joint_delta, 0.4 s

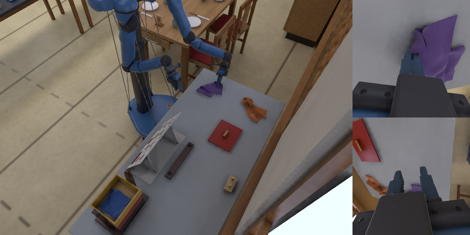R joints -12 -16 138 -6 -96 101, 398 -171 224, 44 -1 -90, -90 1 -44, 33. L joints 8 18 66 19 -87 -10, 537 205 34, 0 -32 -95, -1 -95 32, 2. Torso joints 784. Base. Camera 1024 -1156 1531, -32 48 -82, 84 55 0

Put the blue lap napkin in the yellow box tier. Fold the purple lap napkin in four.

L516507478509507480502
